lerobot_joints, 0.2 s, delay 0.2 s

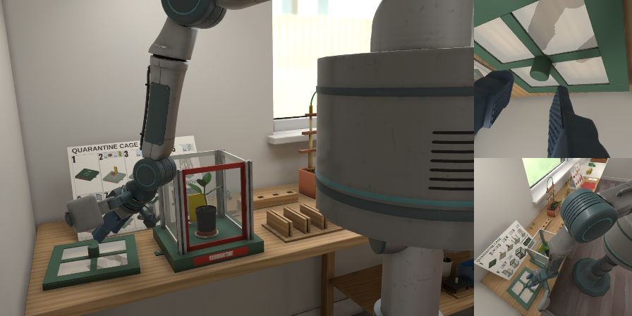R joints -71 91 76 1 -33 0, 261 669 93, 24 67 -70, -94 34 1, 41. Torso joints 508. Base. Camera -646 294 477, 98 3 -21, 2 -100 -3
{"j1.pos": -71.1, "j2.pos": 91.2, "j3.pos": 75.8, "j4.pos": 1.0, "j5.pos": -32.5, "j6.pos": 0.2, "grip.pos": 46, "t1.pos": 507.9, "forward.pos": 0.0, "left.pos": 0.0, "turn_left.pos": 0.0}

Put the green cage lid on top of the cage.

{"j1.pos": -71.0, "j2.pos": 93.5, "j3.pos": 71.4, "j4.pos": 0.9, "j5.pos": -30.4, "j6.pos": 0.0, "grip.pos": 46, "t1.pos": 507.9, "forward.pos": 0.0, "left.pos": 0.0, "turn_left.pos": 0.0}
